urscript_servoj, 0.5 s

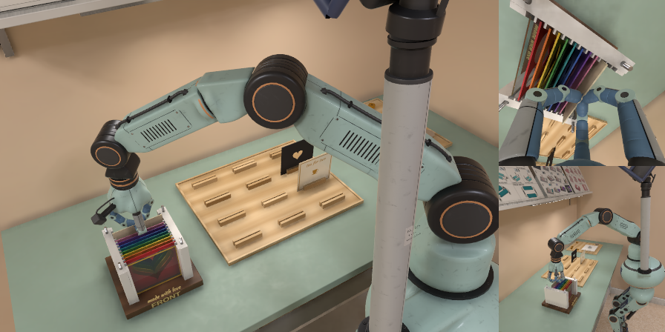R joints -50 50 64 -11 60 55, 416 489 139, 7 -1 -100, 100 0 7, 1, tips 0 -9 133, 6 5 133, -7 5 133. Torso joints 273. Base. Camera -340 584 876, 69 -37 -62, -49 -87 -4
servoj([-0.8699, 0.8677, 1.1141, -0.1884, 1.0400, 0.9580])
rq_move(253)
set_thumb([0.000, -0.009, 0.133])
set_index([0.006, 0.005, 0.133])
set_middle([-0.007, 0.005, 0.133])
set_torso([0.273])
set_base([0.000, 0.000, 0.0000])

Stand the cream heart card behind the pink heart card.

servoj([-0.8690, 0.8719, 1.1168, -0.1889, 1.0319, 0.9591])
rq_move(255)
set_thumb([0.000, -0.005, 0.131])
set_index([0.000, 0.001, 0.129])
set_middle([-0.001, 0.001, 0.129])
